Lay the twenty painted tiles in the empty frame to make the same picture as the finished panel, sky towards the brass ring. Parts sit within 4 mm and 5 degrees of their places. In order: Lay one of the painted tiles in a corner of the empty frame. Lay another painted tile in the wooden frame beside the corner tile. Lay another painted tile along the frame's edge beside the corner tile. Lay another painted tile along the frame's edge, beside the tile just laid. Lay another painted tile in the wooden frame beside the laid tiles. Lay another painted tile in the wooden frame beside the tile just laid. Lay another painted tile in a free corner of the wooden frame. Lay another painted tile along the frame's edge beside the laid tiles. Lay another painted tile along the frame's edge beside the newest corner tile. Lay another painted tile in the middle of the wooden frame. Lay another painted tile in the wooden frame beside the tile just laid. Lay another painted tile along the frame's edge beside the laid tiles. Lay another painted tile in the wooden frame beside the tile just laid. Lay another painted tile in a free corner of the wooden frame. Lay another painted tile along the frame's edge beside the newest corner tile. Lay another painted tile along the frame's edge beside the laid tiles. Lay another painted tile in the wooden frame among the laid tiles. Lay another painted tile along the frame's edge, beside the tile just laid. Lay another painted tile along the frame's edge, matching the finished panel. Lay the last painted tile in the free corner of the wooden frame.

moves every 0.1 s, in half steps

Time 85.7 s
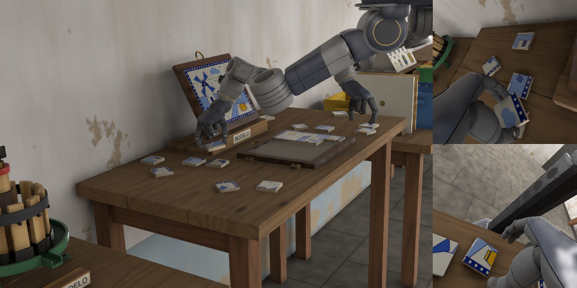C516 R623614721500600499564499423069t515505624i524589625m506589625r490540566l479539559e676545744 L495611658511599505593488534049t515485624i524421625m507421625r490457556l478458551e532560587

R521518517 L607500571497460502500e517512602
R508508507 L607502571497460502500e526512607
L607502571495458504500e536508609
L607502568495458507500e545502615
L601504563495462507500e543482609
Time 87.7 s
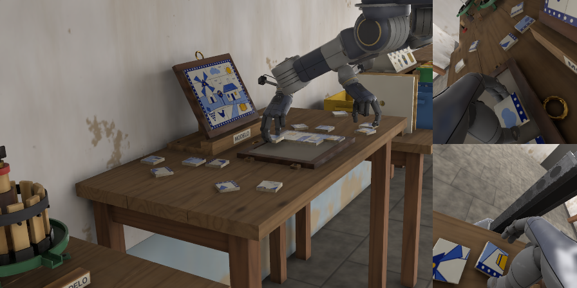C516 R626617723500600500562500422069t515505624i524589625m506589625r490540566l479539559e678545743 L540617688500600500557500582049t516485624i524421625m507421625r490457556l478458551e550559635

R499536493 L503502500500504500500
R499538496 L503510500
R499528498500500500500 L502516499
R500514497 L500516497
Rt500501500 L500512497
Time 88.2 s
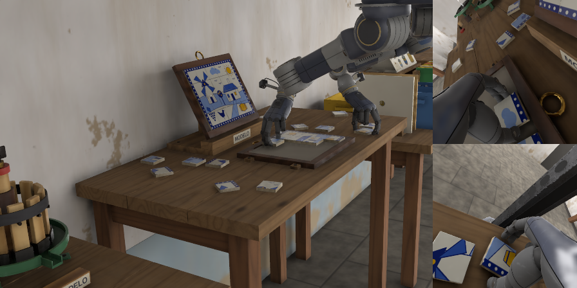C516 R626624723500600499562499422069t515504624i524589625m506588625r490540566l479539559e677549742 L541621689500600500558500581049t516485624i524421625m507421625r490457556l478458551e551560635

L497506500
L494500502
Rt499502500 L494498502
hold
hold
Rt500510500i500491500m500492501 Lt500486498i499506499m499507498
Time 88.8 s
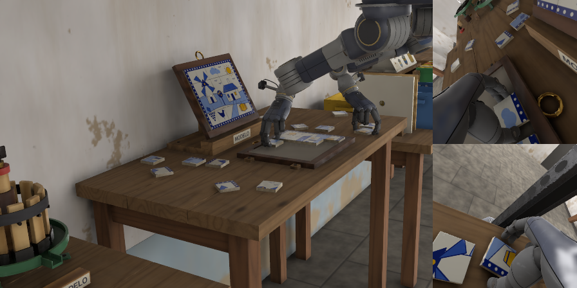C516 R626624723500600499562499422069t515504624i524589625m506588625r490540566l479539559e677549742 L540621689500600500558500581049t516485624i524421625m507421625r490457556l478458551e552559636

Rt500513500i500488500m500488500 Lt499500500i500501500m500501500
Rt500513500i500488500m500488500 L499498498503500498500t500502500i500499500m500499500
Rt500505500i500495500m500495500 L499494496508500494500t501502500i500497500m501497500
Rt500501500i500499500 L499492493515500490500t501503500i500496500m500496500
Rt501511499i499495499m500496499r500500499l500500499 L501490492520500487500t500508500i500492500m500493500r500501502l500501501
